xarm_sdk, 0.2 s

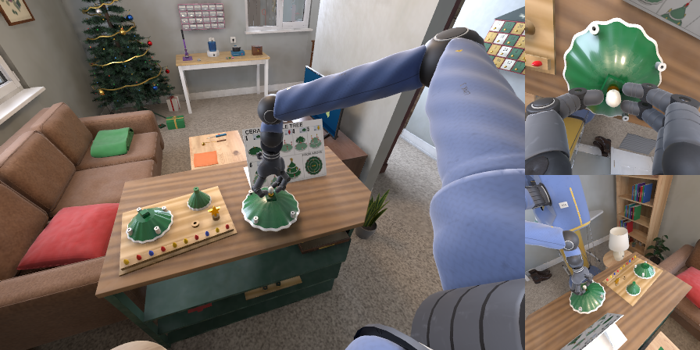R 715 -314 140, -1 0 -100, 19 -98 0, 26, tips 0 -25 158, 15 24 160, -15 24 160. Camera 136 -39 780, 70 -29 -65, -38 -92 0
arm.set_servo_cartesian([715.3, -313.5, 140.2, 179.8, 0.5, 10.7])
arm.set_gripper_position(146)
arm.move_thumb(0.0, -24.8, 158.1)
arm.move_index(15.2, 23.9, 160.0)
arm.move_middle(-15.2, 24.0, 159.8)

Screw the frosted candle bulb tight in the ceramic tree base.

arm.set_servo_cartesian([715.1, -313.7, 140.0, 180.3, 0.2, 22.8])
arm.move_thumb(0.0, -23.8, 158.1)
arm.move_index(15.2, 22.8, 160.1)
arm.move_middle(-15.2, 23.7, 159.8)
